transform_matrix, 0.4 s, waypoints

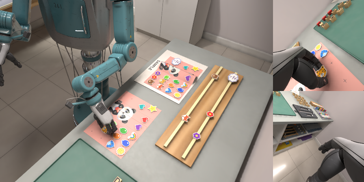R 457 -121 171, 0 0 -100, 100 0 0, 96, tips 15 -12 123, 21 106 124, 4 106 125. L 492 324 18, 0 0 -100, -35 -94 0, 28, tips 15 -23 125, 21 -67 125, 5 -66 126. Base. Camera 915 604 781, -65 -22 -73, -32 95 0
right matrix: -0.001 1.000 -0.001 0.457 1.000 0.001 0.000 -0.121 0.000 -0.001 -1.000 0.171; gripper: 0.096; thumb: 0.015 -0.012 0.123; index: 0.021 0.106 0.124; middle: 0.004 0.106 0.125
left matrix: 0.938 -0.346 0.000 0.492 -0.346 -0.938 -0.002 0.324 0.001 0.002 -1.000 0.018; gripper: 0.028; thumb: 0.015 -0.023 0.125; index: 0.021 -0.067 0.125; middle: 0.005 -0.066 0.126
base: 0.000 0.000 0.000

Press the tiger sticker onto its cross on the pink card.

right matrix: -0.001 1.000 0.000 0.457 1.000 0.001 0.000 -0.121 0.000 0.000 -1.000 0.171
left matrix: 0.938 -0.346 0.000 0.492 -0.346 -0.938 -0.003 0.325 0.001 0.002 -1.000 0.018; gripper: 0.034; thumb: 0.015 -0.021 0.125; index: 0.021 -0.071 0.125; middle: 0.005 -0.070 0.126
